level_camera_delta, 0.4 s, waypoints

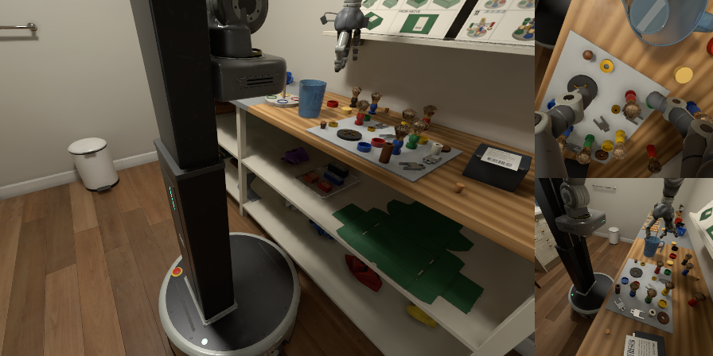R 287 138 1022, -1 100 0, 43 0 90, 68, tips 0 -51 176, 30 124 157, 0 40 178, -30 124 157. Base. Camera 1226, 2 55 84, 100 -3 0

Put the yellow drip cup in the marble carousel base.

R580529447500536499470t500513499i500499501m500487497r500499501 B500500500
